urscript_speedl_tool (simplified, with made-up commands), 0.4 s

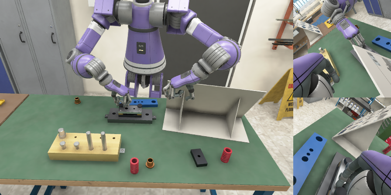R -109 560 792, -1 100 0, 100 1 -8, 17, tips 15 32 124, 23 64 124, 6 65 123, -10 41 63. L 140 434 653, 0 100 0, 100 0 -10, 35, tips 15 -13 110, 15 -81 111, 7 -44 75, -10 -41 66. Base. Camera 632, 2 55 84, 100 -3 0

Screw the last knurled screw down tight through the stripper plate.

right: speedl(in_tool([-0.001, 0.000, -0.001, 0.00, 0.01, 0.94]), a=5)
right: rq_move(253)
right: set_thumb([0.005, 0.009, -0.005])
right: set_index([0.001, -0.004, 0.001])
right: set_middle([-0.001, -0.007, 0.000])
right: set_ring([0.000, 0.000, -0.009])
left: speedl(in_tool([0.000, 0.000, 0.000, 0.00, 0.00, 0.00]), a=5)
left: rq_move(162)
left: set_thumb([0.000, 0.000, 0.000])
left: set_index([0.000, 0.000, 0.000])
left: set_middle([0.000, 0.000, 0.000])
left: set_ring([0.000, 0.000, 0.000])
set_base([0.000, 0.000, 0.000])
